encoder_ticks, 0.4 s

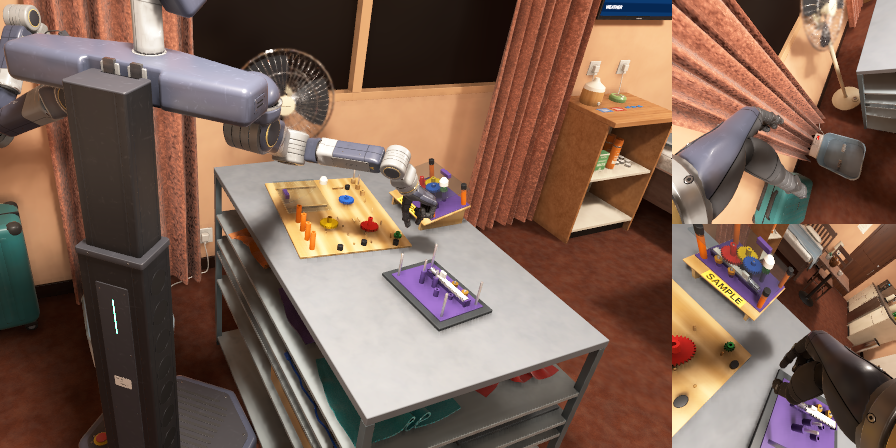R joints 5 61 85 93 -31 -74 -56, 388 -573 126, 0 0 -100, 74 -68 0, 10, tips 15 29 124, 15 65 125, 7 44 75, -10 40 66, -22 39 59. L joints 93 67 -43 99 75 -100 -10, 367 495 325, 0 0 -100, -100 0 0, 96, tips 15 12 123, 21 -106 124, 4 -106 125, -13 -107 122, -28 -104 102. Torso joints 660. Base. Camera -1013 -669 924, 84 19 -52, 28 -96 10
2109,2737,3014,3112,1697,1202,1410,10,15,29,124,15,65,125,7,44,75,-10,40,66,-22,39,59,3104,2809,1557,3179,2898,906,1939,96,15,12,123,21,-106,124,4,-106,125,-13,-107,122,-28,-104,102,660,0,0,2048

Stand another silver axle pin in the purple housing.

2003,2753,3004,3058,1672,1240,1449,10,14,29,124,16,65,125,7,44,74,-10,40,66,-21,39,59,3105,2809,1557,3179,2898,906,1939,96,15,12,123,21,-106,124,4,-106,125,-13,-107,122,-28,-104,102,660,0,0,2048
